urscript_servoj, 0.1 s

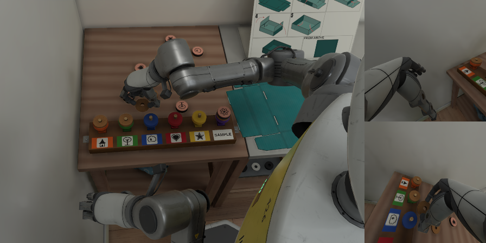R joints 14 45 -32 130 30 -82 39, 513 -238 896, -11 1 -99, 96 26 -11, 21, tips 15 24 122, 18 75 123, 7 49 67, -11 46 60. L joints 2 7 -56 134 -34 -105 80, 410 46 926, 19 -29 -94, -86 -51 -2, 104, tips 9 10 133, 25 -112 135, 6 -113 135, -11 -113 131. Torso joints 792. Base. Camera 202 209 1718, 19 -48 -86, -88 -47 7
servoj([0.2414, 0.7924, -0.5667, 2.2633, 0.5217, -1.4244, 0.6883]) # right
rq_move(203) # right
set_thumb([0.015, 0.024, 0.122]) # right
set_index([0.018, 0.075, 0.123]) # right
set_middle([0.007, 0.049, 0.067]) # right
set_ring([-0.011, 0.046, 0.060]) # right
servoj([0.0294, 0.1223, -0.9851, 2.3308, -0.5862, -1.8286, 1.3899]) # left
rq_move(0) # left
set_thumb([0.009, 0.010, 0.133]) # left
set_index([0.025, -0.112, 0.135]) # left
set_middle([0.006, -0.113, 0.135]) # left
set_ring([-0.011, -0.113, 0.131]) # left
set_torso([0.792])
set_base([0.000, 0.000, 0.0000])

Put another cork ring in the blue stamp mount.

servoj([0.1957, 0.7591, -0.5833, 2.3226, 0.4315, -1.5214, 0.8106]) # right
rq_move(240) # right
set_thumb([0.016, 0.033, 0.120]) # right
set_index([0.019, 0.068, 0.121]) # right
set_middle([0.007, 0.049, 0.068]) # right
servoj([0.0302, 0.1224, -0.9837, 2.3292, -0.5852, -1.8276, 1.3902]) # left
